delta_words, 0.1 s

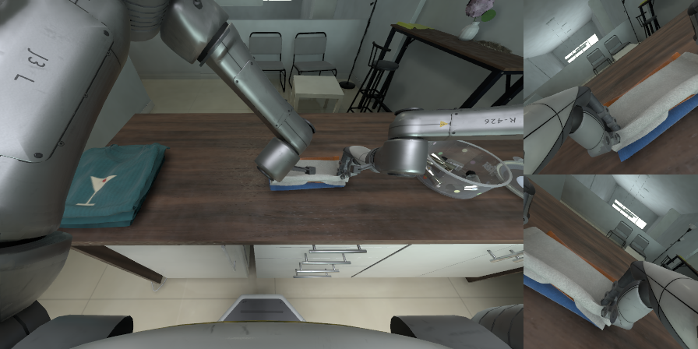R 282 458 408, -4 99 11, -5 -11 99, 0, tips 16 36 134, 25 51 135, 5 51 136, -11 51 131. L 54 461 406, 3 99 11, -1 11 -99, 0, tips 16 -35 133, 24 -50 134, 5 -51 135, -11 -51 131. Base. Head 0 49. Camera 1379, 0 75 66, 100 0 0

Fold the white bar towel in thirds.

R down 2 near 7 tipaway 4t505539481i493478488m500487493r500501500 L right 1 down 2 near 6 tipaway 4t505461481i494521488m500512493r500500500 B500500500 E500500
